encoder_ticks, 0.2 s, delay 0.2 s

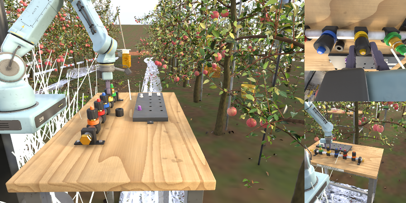R joints -38 33 -43 127 29 41 121, 454 32 944, 0 0 -100, -24 97 0, 32. Torso joints 546. Camera 638 -800 1155, 1 95 -30, 100 -1 0
1611,2419,1556,3488,2381,2513,3429,32,546

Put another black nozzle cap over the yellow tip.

1611,2418,1558,3488,2380,2512,3426,45,546
